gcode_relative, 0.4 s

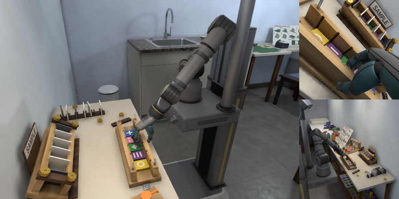R 371 238 50, 2 -1 -100, 100 -3 2, 28, tips 13 18 105, 20 59 105, 6 60 105. Base. Camera 532 837 540, -27 -86 -44, -96 29 1

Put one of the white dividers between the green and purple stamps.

G91 G1 X10.7 Y-12.3 Z57.1 A0.0 B0.0 C0.0 S28.9
